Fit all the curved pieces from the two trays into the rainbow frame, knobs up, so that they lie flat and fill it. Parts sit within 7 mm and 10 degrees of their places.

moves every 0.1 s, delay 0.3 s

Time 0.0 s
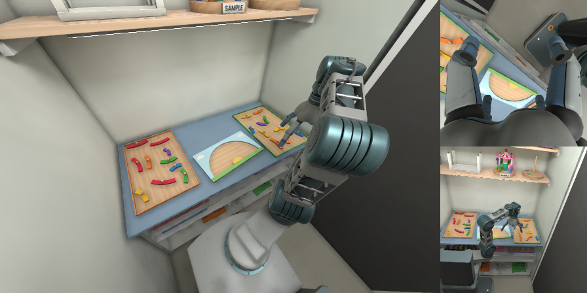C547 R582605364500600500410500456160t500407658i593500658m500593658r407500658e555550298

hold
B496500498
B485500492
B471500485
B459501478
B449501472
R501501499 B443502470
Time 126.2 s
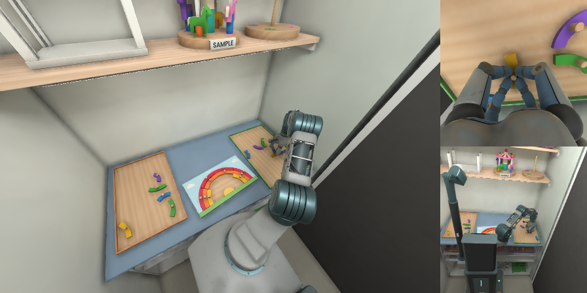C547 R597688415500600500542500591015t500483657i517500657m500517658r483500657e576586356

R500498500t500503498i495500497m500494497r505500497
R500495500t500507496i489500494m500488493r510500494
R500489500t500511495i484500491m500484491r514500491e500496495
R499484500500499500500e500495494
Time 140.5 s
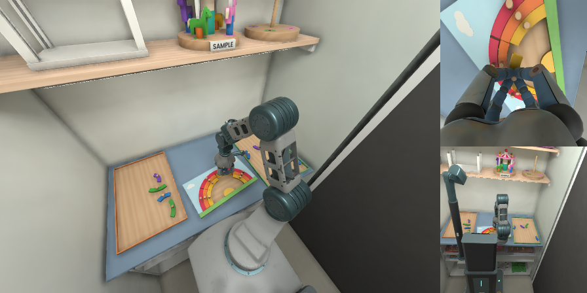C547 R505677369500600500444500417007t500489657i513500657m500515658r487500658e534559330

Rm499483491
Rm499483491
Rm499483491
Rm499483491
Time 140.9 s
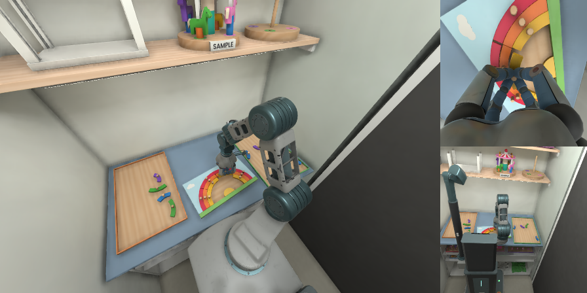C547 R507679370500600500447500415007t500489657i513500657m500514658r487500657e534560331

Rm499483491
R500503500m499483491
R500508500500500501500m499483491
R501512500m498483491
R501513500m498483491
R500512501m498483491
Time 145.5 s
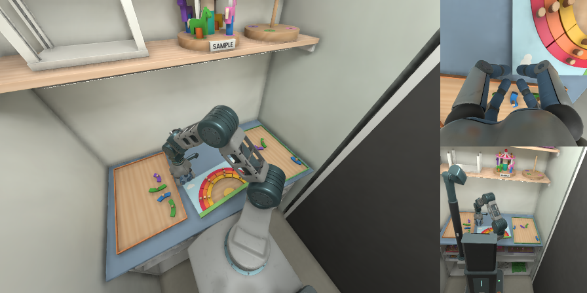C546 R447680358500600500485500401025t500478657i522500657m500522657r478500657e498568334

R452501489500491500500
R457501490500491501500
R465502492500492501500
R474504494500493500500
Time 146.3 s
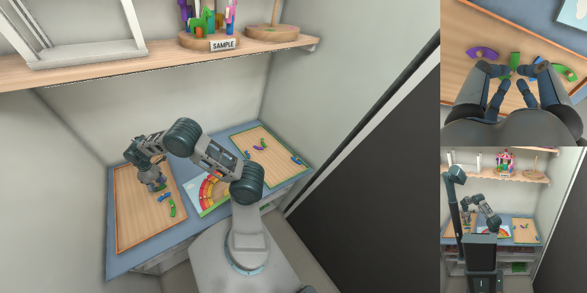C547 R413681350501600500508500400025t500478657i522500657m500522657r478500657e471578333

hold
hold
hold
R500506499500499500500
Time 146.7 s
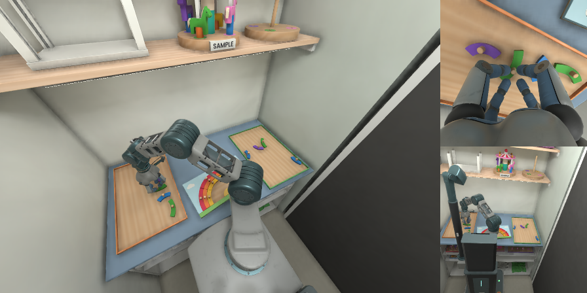C547 R411683350500600500511500401025t500478657i522500657m500522657r478500657e469580333

R500511499
R500513500e499509501
R500511500t500504500i495500500m500496500r505500500
R501508500
R500505500t500504500m500496500r505500500
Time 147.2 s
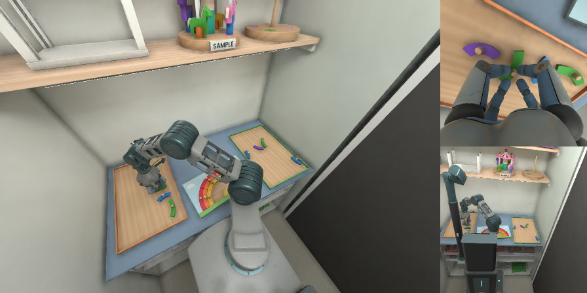C547 R410685350500600500512500401025t500478657i522500657m500522657r478500657e468581333

R500503500t500504500i495500500m500496500r505500500
Rt500504500i495500500m500496500r505500500
Rt500505500i495500500m500496500r505500500
Rt500505500i498500500m500496500r505500500
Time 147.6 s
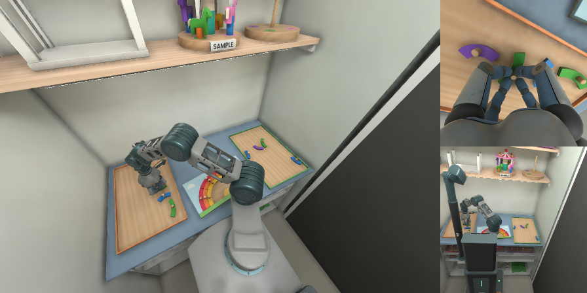C547 R411689350500600500512500401017t500482657i518500657m500518657r482500657e468584333

R500498500t500499500i500500499m500496500r500500499
R500495500t500502498i495500497m500497498r505500497
R500489500t500506496i488500494m500491495r511500494
R501484500t500511495i484500492m500487492r516500492
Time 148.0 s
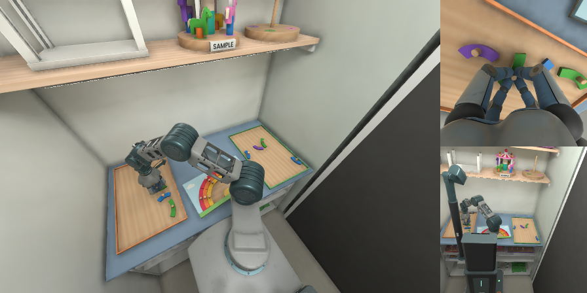C547 R410689350500600500512500401009t500486658i515500658m500515658r486500659e468584333

R502480500500503500500t500510495i484500492m500486492r516500491
R504480500500506500500
R509483499500511500500
R515488499500515500500
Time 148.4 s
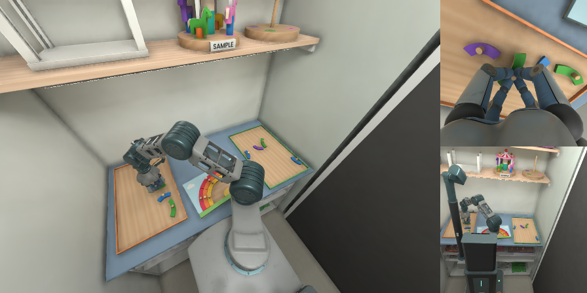C547 R411684350500600500511500401007t500487657i513500657m500513657r487500657e469581333

R521493498500518500500
R526496498500519499500
R530498497500519499500
R531500497500519500500
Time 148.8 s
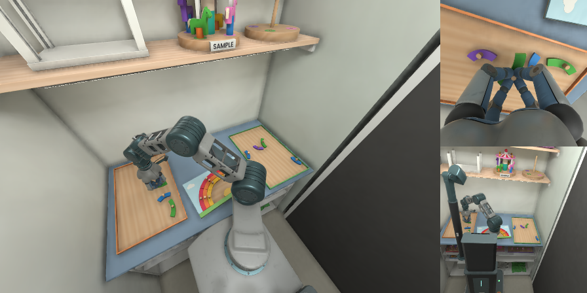C547 R415677349500600500493500400007t500487657i513500657m500513657r487500657e474576332

R533501497500519500500
R533500498500518500500
R532500498500518500500
R532501497499519499500
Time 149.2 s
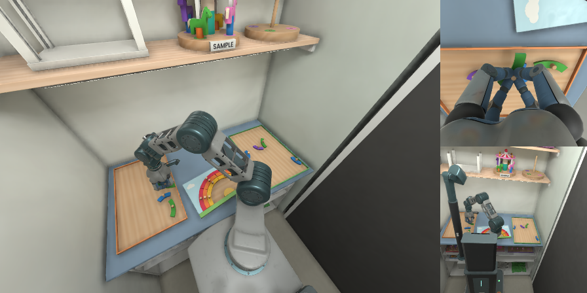C547 R428677348500600500466500406007t500487657i513500657m500513657r487500657e483571331

R532501497499519499500
R532500497500519500500
R533500497500519500500e526493494
R532500497500518499500
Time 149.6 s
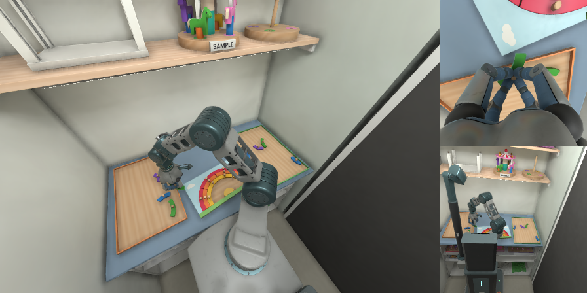C547 R440677347500600500445500417007t500487657i513500657m500513657r487500657e493566329

R532501497499518499500
R531501497499519500500
R533501498500519500500
R533500497500519500500
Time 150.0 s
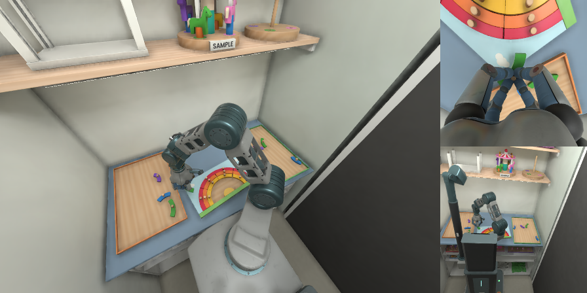C547 R455676346500600500422500438007t500487657i513500657m500513657r487500657e503563327

R532500497500519499500
R532500497500518499500
R532501498500518500500
R532501497500519500500
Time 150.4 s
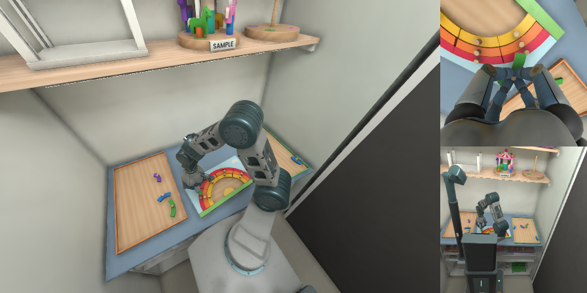C547 R467676345500600500409500459007t500487657i513500657m500513657r487500657e513559325

R530500497499519500500
R527500498499518499500
R522502499500517499500
R517505499500516500500
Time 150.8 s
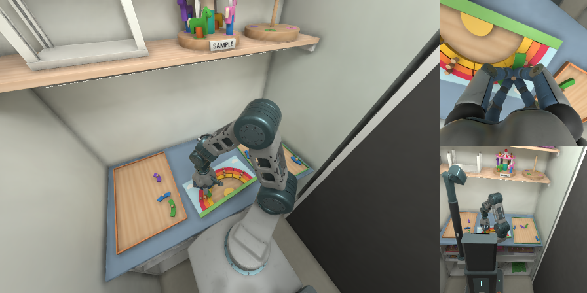C547 R480676343500600500401500485007t500487657i513500657m500513657r487500657e522556322

R510506499500512500500
R505506499500508500500
R502505500
R501503500
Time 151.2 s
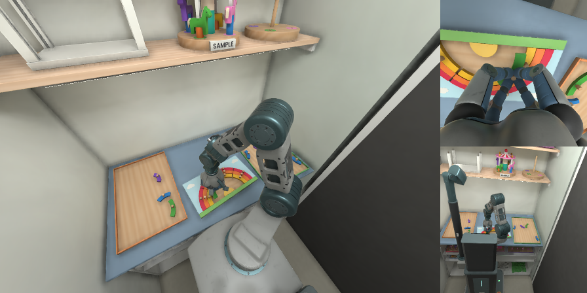C547 R490677343500600500401500510007t500487657i513500657m500513657r487500657e528555320

hold
hold
R500506500500498500500
R500512500500497499500e492507503
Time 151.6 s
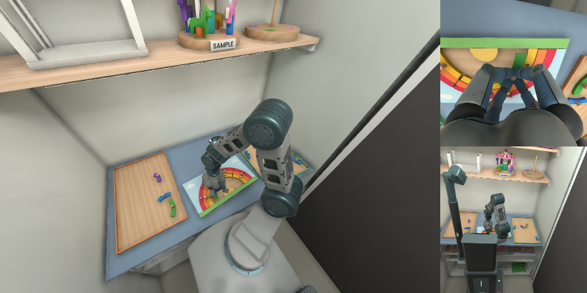C547 R492679343500600500402500517007t500487657i513500657m500513657r487500657e528556320

R500514500
R500512500500499500500
R500511500
R499510500
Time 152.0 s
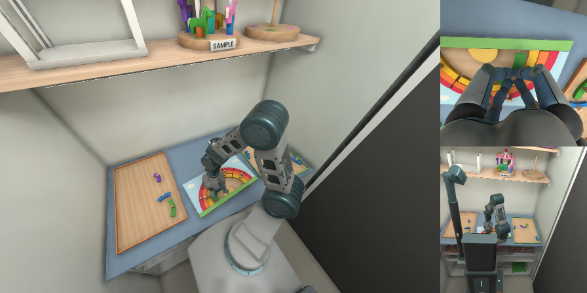C547 R492682342501600500401501515007t500487657i513500657m500513657r487500657e526557321

R497508496
R494507494
R495505495
R497504497
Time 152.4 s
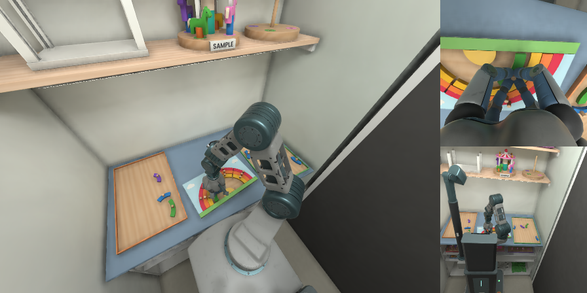C547 R492686343501600500401501514007t500487657i513500657m500513657r487500657e523559323

Ri485499492r515499492
hold
hold
R500501500
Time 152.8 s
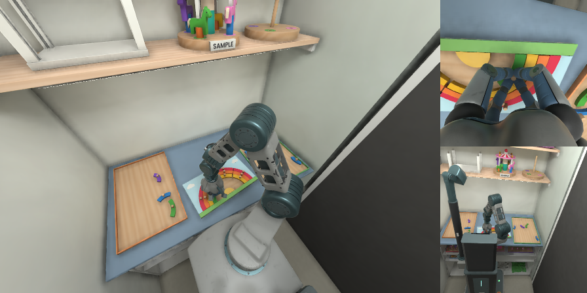C547 R490688341501600500401501514007t500487657i513500657m500513656r487500657e520560323

hold
hold
Ri485499492r515499492
R500500500i485499492r515499492
Ri485499492r515499492
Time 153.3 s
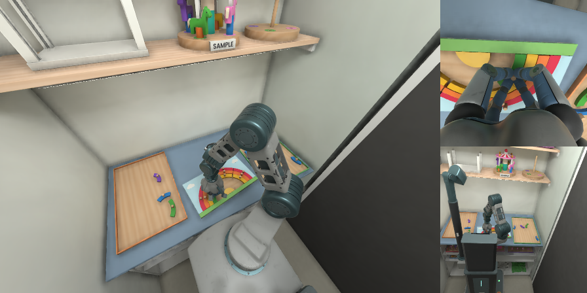C547 R490688341501600500401501514007t500487657i513500657m500513656r487500657e520560323

Ri485499492r515499492
Ri485499492r515499492
Rt500506497i489499495m500490495r511499495
Rt500502500i497500499m500497499r503500499
R500501500t500499500i501500500m500501500r499500500
Rt500497500i503500500m500503500r497500500
Rt500495499i506500499m500505499r494500499
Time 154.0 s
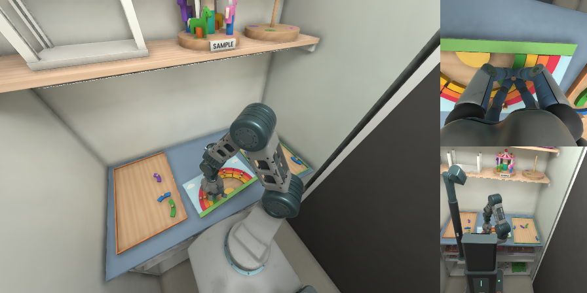C547 R490688341501600500401501514007t500487657i513500657m500513657r487500657e520560323

Rt500493500i508500499m500508500r492500499
Ri506500500m500506501
Rm500503501r497500501
R500499500r499500500
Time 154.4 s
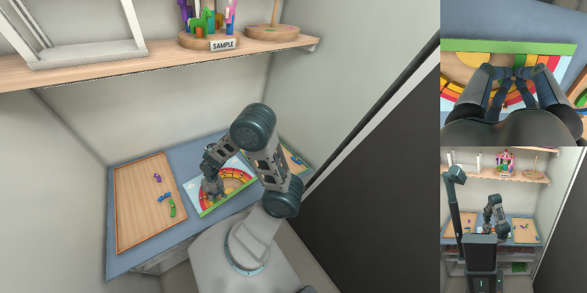C547 R490688341501600500401501514012t500485657i515500658m500515657r485500658e520560323

R500496500
R499493499
R497488498500503500500
R492484498500506500500
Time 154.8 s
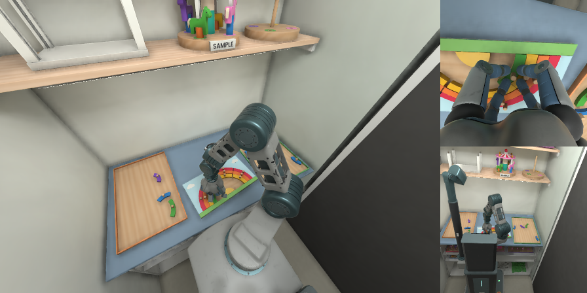C547 R490688341501600500401501514024t500478657i522500657m500521657r478500657e520560323

R485486495500510500500
R476490493500514500500
R466495490500516500500
R459499487500517500500
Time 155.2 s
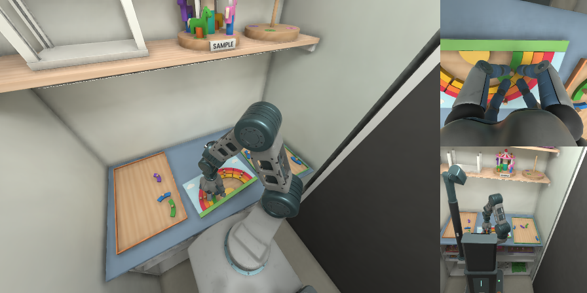C547 R488683340500600500402500518024t500478657i522500657m500521657r478500657e523558321

R454501485500517500500
R451501484500517500500
R451500484500517500500
R451500484500517501500e470513497
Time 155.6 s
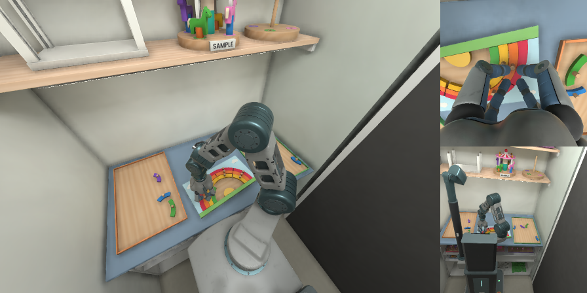C547 R475680336501600500408501539024t500478657i522500657m500521657r478500657e517558320

R453501485500517501500
R459501487500517501500
R467503490500516501500
R476504492500514501500
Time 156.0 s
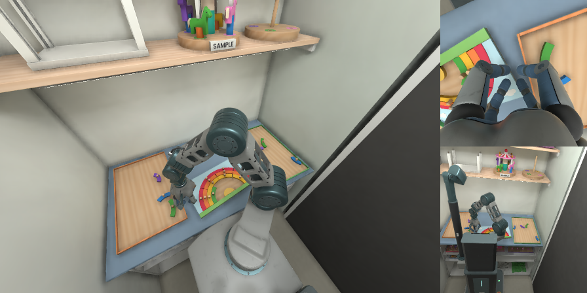C547 R455680329501600500421501561024t500478657i522500657m500521657r478500657e503563320

R485506495500510501500
R492506498500507501500
R498505500
R499502500
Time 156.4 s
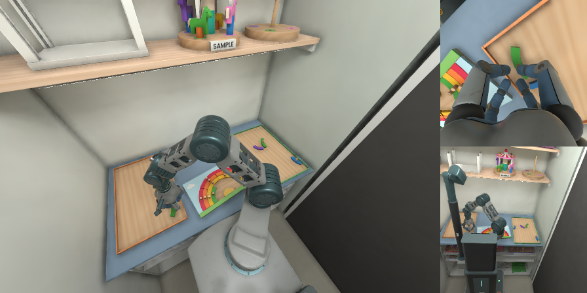C547 R440681325501600500437500578024t500478657i522500657m500521657r478500657e493567319

hold
R500501500
hold
hold
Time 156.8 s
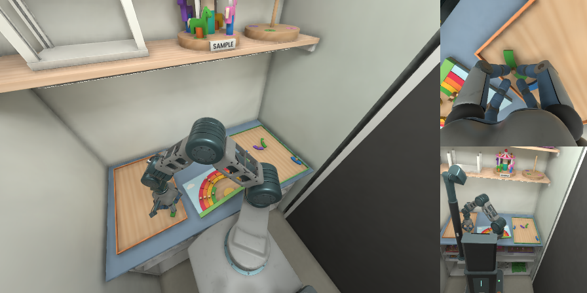C547 R438683324500600500442500581024t500478657i522500657m500521657r478500657e490568319

R500501500
R501506500
R501511500
R501513500
R500511500t500505500i495500500m500495500r504500500
R500508500
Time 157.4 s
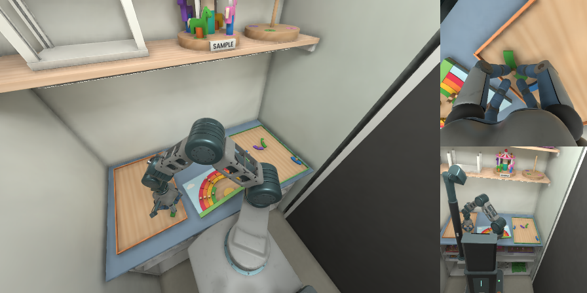C547 R438685324500600500442500581024t500478657i522500657m500521657r478500657e490569319

R500505500t500505500i495500500m500495500
R500503500t500505500i495500500m500495500r504500500
R500501500t500505500i495500500m500495500r504500500
Rt500505500i495500500m500495500
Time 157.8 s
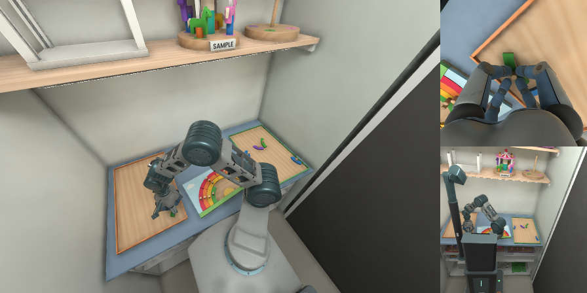C547 R438688324500600500442500581018t500482657i519500657m500518658r481500657e488571319

Rt500500499i499500500m500499500r504500501
R500498500t500499499m500500499r504500500
R500495500i500500499r502500500
R500489500t500506498i492500496m500492496r504500497
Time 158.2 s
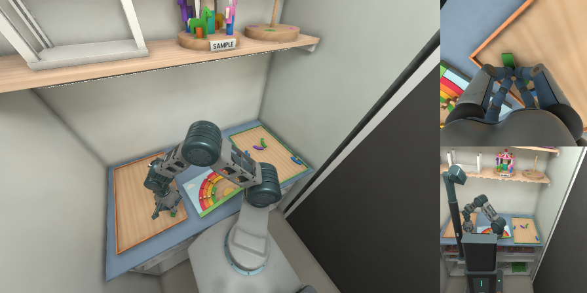C547 R438689324500600500442500581009t500486658i515500658m500515658r485500657e488571319

R501484500t500509497i487500494m500487494r509500494
R503481501500498499500t500509497i487500494m500486494r510500494
R507480503500496499500
R514483507500494500500i488500494
